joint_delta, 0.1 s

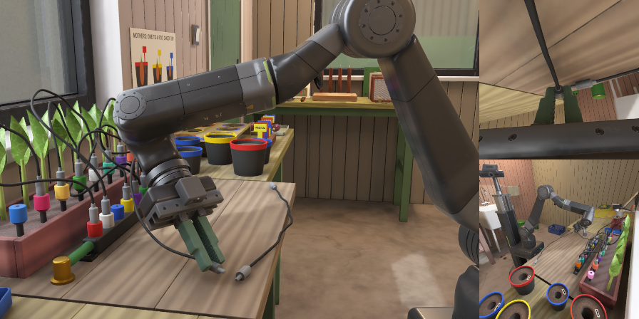R joints -3 43 61 36 104 53, 548 96 31, -45 54 -71, -77 -64 0, 11. Torso joints 227. Base. Camera 522 716 314, -2 -98 -22, -100 2 0

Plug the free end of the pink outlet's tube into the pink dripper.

R513474473479534500489 B500500500
